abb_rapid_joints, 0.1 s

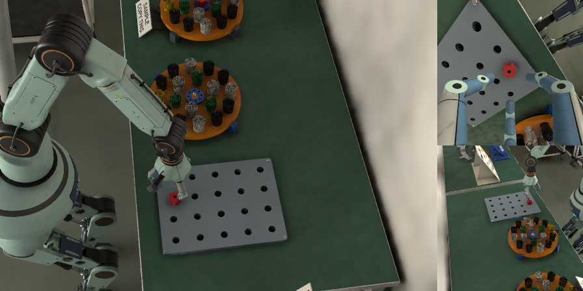R joints 17 12 127 6 32 -132, 341 -110 103, 1 1 -100, -33 94 0, 62, tips 0 -39 147, 34 19 146, -34 20 147. Torso joints 247. Base. Camera 310 -954 1649, 9 52 -85, 99 -13 3
MoveAbsJ [17.4,12.2,126.6,6.4,32.1,-132.0], vmax, fine, tool0;
g_MoveTo 62.5;
Set_thumb [0.0,-39.4,146.7];
Set_index [34.1,19.3,146.2];
Set_middle [-33.8,19.8,147.0];
Set_torso [246.9];
Set_base [0.0,0.0,0.0];

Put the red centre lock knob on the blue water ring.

MoveAbsJ [17.7,16.0,127.6,6.6,27.1,-134.1], vmax, fine, tool0;
Set_thumb [0.0,-39.2,146.2];
Set_index [34.4,19.3,146.2];
Set_middle [-33.7,19.7,147.0];
